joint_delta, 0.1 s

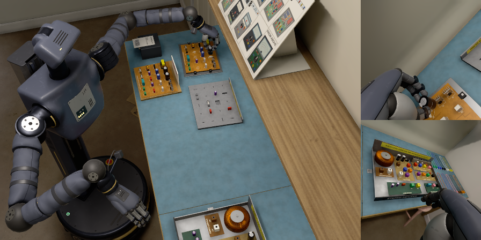R joints 69 58 -47 113 -119 92 -136, 544 -277 225, 0 0 -100, 100 0 0, 96, tips 15 -12 123, 21 106 124, 4 106 125, -13 107 122, -28 104 102. L joints 115 114 -107 87 79 -61 3, 332 720 110, -3 -3 -100, -88 -48 4, 15, tips 16 -31 124, 24 -63 125, 6 -60 126, -10 -42 56, -22 -42 51. Torso joints 635. Base. Camera 1069 -729 1486, -35 53 -77, 87 50 -6

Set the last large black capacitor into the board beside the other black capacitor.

R501500500500501501499500 L511492480420573520356485t501482494i498508497m499511495r499501501l500500500
